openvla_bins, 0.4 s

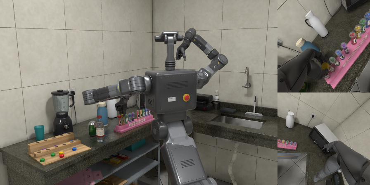R 340 -270 2066, 2 98 19, -40 -17 90, 96, tips 15 -12 123, 21 106 124, 4 106 125, -13 107 122, -28 104 102. L -122 170 1994, 2 98 19, 49 16 -86, 19, tips 15 -31 124, 24 -65 125, 6 -65 125, -10 -40 63, -21 -39 57. Base. Camera 681, -1 -98 -19

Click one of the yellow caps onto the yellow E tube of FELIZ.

128 128 128 128 128 128 255 128 128 128 128 128 128 128 128 128 128 128 128 128 128 128 128 123 127 128 128 128 11 128 128 128 128 128 128 128 128 129 128 127 125 127 127 125 128 128 128
